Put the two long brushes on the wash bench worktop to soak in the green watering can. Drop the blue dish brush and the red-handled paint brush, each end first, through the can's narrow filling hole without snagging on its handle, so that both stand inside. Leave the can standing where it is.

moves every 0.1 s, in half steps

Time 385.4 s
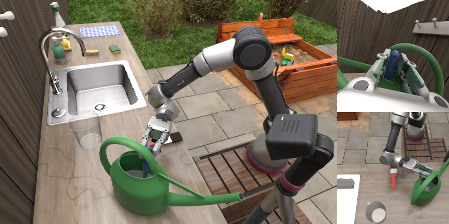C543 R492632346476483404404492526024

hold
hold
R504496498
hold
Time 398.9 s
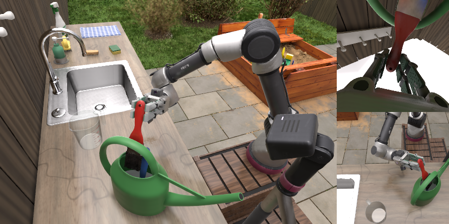C543 R485605360467456416594496465029

R498550464506492503500
R496552468506492503500
R492554471509492505500
R491554475513492506500
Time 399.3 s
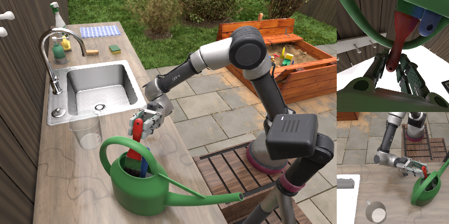C543 R483617354473460412596500471029

R488552481515492506500
R488546485515494506500
R489538489515494506500
R489530493515494504500
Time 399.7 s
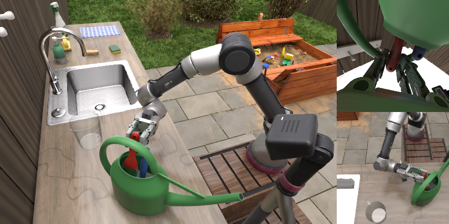C543 R481626351479468407597507476029

R488524497514494502500
R488518499514494502500
R492512501514496500500
R494506501512498501500
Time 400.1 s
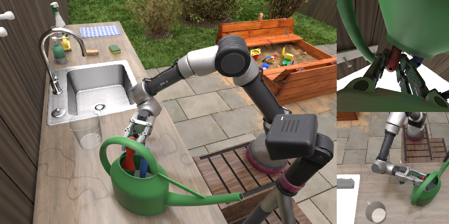C543 R478631352483477404598510481029

R498500498
R500498498
hold
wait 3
R506496499
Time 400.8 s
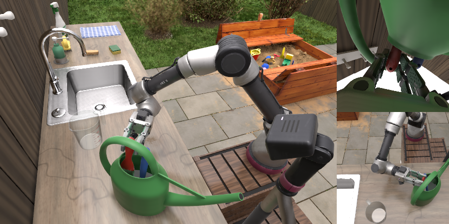C543 R477631352483479404598511481029

hold
hold
hold
R502496498500500500511
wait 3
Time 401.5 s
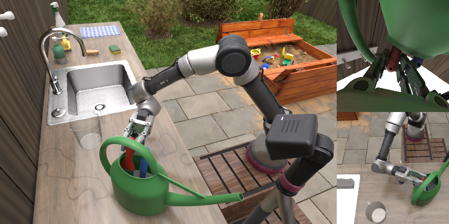C543 R477631352483479404598510481029

hold
hold
hold
hold
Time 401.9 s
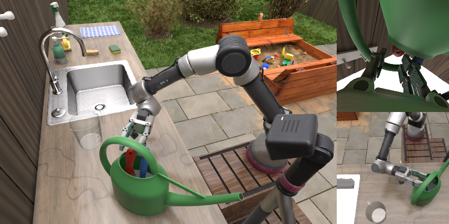C543 R477631352483479404598510481041

hold
R506494517
R511488539
R513482557
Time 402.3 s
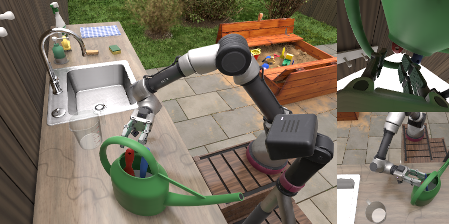C543 R478630355483479404598510481041

R514480563
R514480565
R516480567
R516478567
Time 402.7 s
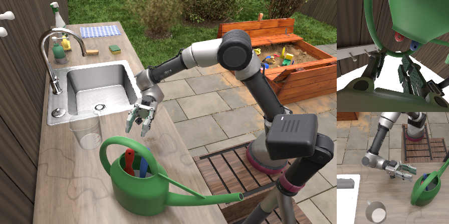C543 R481627369483479404598510481041

R514480563
R513482553
R509486541
R507490521
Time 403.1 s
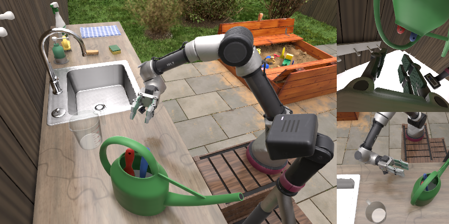C543 R483623380483479404598510481041

hold
hold
hold
hold
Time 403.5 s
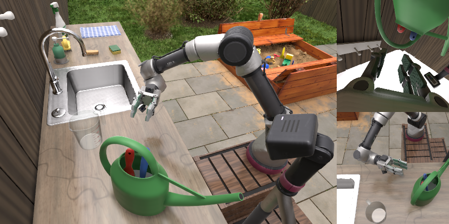C543 R483623381483479404598510481041

hold
hold
hold
hold
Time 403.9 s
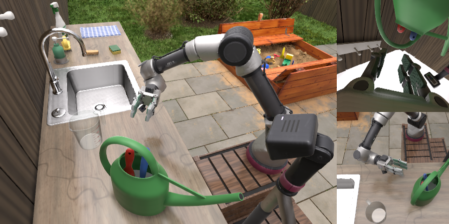C543 R483623381483479404598510481041

hold
R504496500
hold
hold
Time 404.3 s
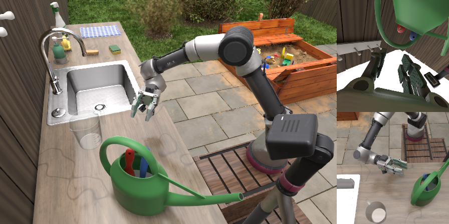C543 R483623381483479404598510481041

hold
hold
hold
hold
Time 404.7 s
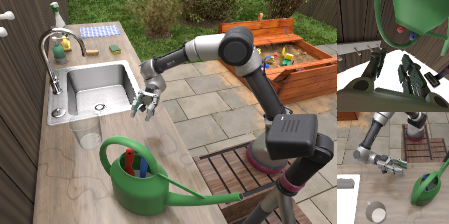C543 R483623381483479404598510481041

done
